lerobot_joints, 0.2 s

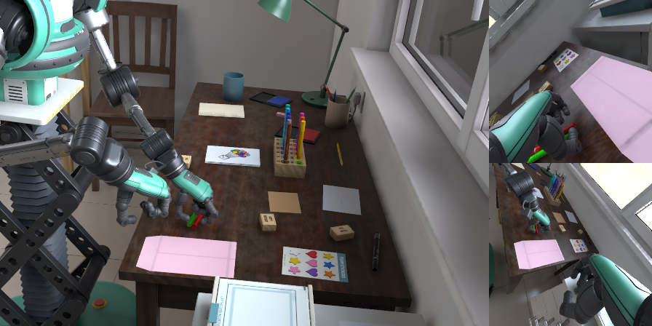R joints -22 43 34 116 76 -80 -43, 348 -401 200, 0 0 -100, 76 65 0, 14, tips 18 26 107, 17 67 108, 7 44 74, -10 40 66, -21 39 60. L joints 25 3 -64 82 -11 -68 61, 411 -103 17, 1 0 -100, -99 14 -1, 14, tips 18 -26 106, 17 -68 108, 6 -43 74, -10 -41 66, -22 -39 59. Torso joints 337. Base. Camera 543 -1279 780, -2 90 -44, 100 6 8
{"right_j1.pos": -21.6, "right_j2.pos": 43.0, "right_j3.pos": 34.0, "right_j4.pos": 115.8, "right_j5.pos": 76.4, "right_j6.pos": -80.3, "right_j7.pos": -42.7, "right_grip.pos": 15, "right_thumb_x.pos": 17.8, "right_thumb_y.pos": 26.2, "right_thumb_z.pos": 106.7, "right_index_x.pos": 17.5, "right_index_y.pos": 67.5, "right_index_z.pos": 108.0, "right_middle_x.pos": 6.7, "right_middle_y.pos": 43.9, "right_middle_z.pos": 74.4, "right_ring_x.pos": -9.7, "right_ring_y.pos": 40.3, "right_ring_z.pos": 65.8, "right_little_x.pos": -21.0, "right_little_y.pos": 39.1, "right_little_z.pos": 59.8, "left_j1.pos": 24.5, "left_j2.pos": 3.0, "left_j3.pos": -64.4, "left_j4.pos": 81.7, "left_j5.pos": -11.3, "left_j6.pos": -68.5, "left_j7.pos": 60.8, "left_grip.pos": 15, "left_thumb_x.pos": 17.6, "left_thumb_y.pos": -26.4, "left_thumb_z.pos": 106.2, "left_index_x.pos": 17.5, "left_index_y.pos": -67.7, "left_index_z.pos": 107.7, "left_middle_x.pos": 6.4, "left_middle_y.pos": -43.3, "left_middle_z.pos": 74.4, "left_ring_x.pos": -9.7, "left_ring_y.pos": -40.7, "left_ring_z.pos": 66.0, "left_little_x.pos": -21.6, "left_little_y.pos": -39.0, "left_little_z.pos": 59.3, "t1.pos": 337.2, "forward.pos": 0.0, "left.pos": 0.0, "turn_left.pos": 0.0}

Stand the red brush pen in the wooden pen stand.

{"right_j1.pos": -21.6, "right_j2.pos": 43.0, "right_j3.pos": 34.0, "right_j4.pos": 115.8, "right_j5.pos": 76.4, "right_j6.pos": -80.4, "right_j7.pos": -42.6, "right_grip.pos": 15, "right_thumb_x.pos": 17.7, "right_thumb_y.pos": 26.6, "right_thumb_z.pos": 106.7, "right_index_x.pos": 17.5, "right_index_y.pos": 67.5, "right_index_z.pos": 108.0, "right_middle_x.pos": 6.7, "right_middle_y.pos": 43.9, "right_middle_z.pos": 74.5, "right_ring_x.pos": -9.7, "right_ring_y.pos": 40.3, "right_ring_z.pos": 65.8, "right_little_x.pos": -20.8, "right_little_y.pos": 39.1, "right_little_z.pos": 60.0, "left_j1.pos": 24.3, "left_j2.pos": 2.0, "left_j3.pos": -64.7, "left_j4.pos": 79.0, "left_j5.pos": -12.7, "left_j6.pos": -66.5, "left_j7.pos": 62.3, "left_grip.pos": 14, "left_thumb_x.pos": 17.5, "left_thumb_y.pos": -26.2, "left_thumb_z.pos": 106.2, "left_index_x.pos": 17.5, "left_index_y.pos": -67.8, "left_index_z.pos": 107.7, "left_middle_x.pos": 6.3, "left_middle_y.pos": -43.4, "left_middle_z.pos": 74.1, "left_ring_x.pos": -9.7, "left_ring_y.pos": -40.7, "left_ring_z.pos": 66.1, "left_little_x.pos": -21.4, "left_little_y.pos": -39.0, "left_little_z.pos": 59.3, "t1.pos": 337.2, "forward.pos": 0.0, "left.pos": 0.1, "turn_left.pos": 0.0}
